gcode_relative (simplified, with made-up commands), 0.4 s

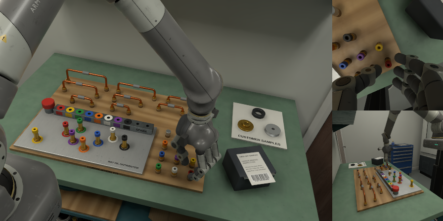R 450 -312 81, -4 -6 -100, -43 -90 7, 24, tips 0 -25 175, 30 23 178, 0 23 178, -30 22 178. Base. Camera -120 -318 758, 75 13 -65, 25 -96 9

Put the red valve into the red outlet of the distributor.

G91 G1 X-1.5 Y-4.1 Z-5.6 A-0.1 B0.0 C0.3 S24.8
